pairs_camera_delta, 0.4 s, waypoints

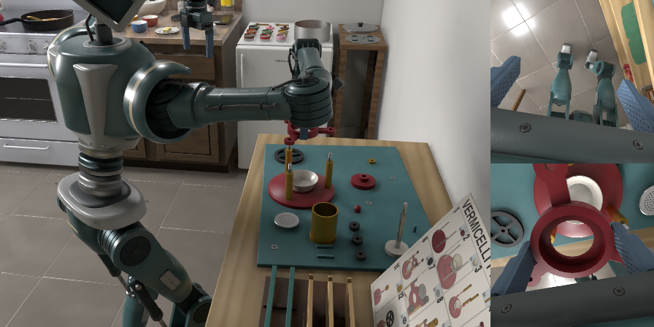R 156 -97 1259, 2 87 50, -7 50 -86, 84. L -151 -365 1491, 0 87 50, 67 37 -65, 110. Base. Camera 1608, -1 -86 -50

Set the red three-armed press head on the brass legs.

R: position x=-4 y=+9 z=-1 rotation rx=-0.2 ry=-0.1 rz=+0.2 grip=-10 | L: position x=+0 y=+0 z=+0 | base forward=+0 left=+0 turn_left=+0.0
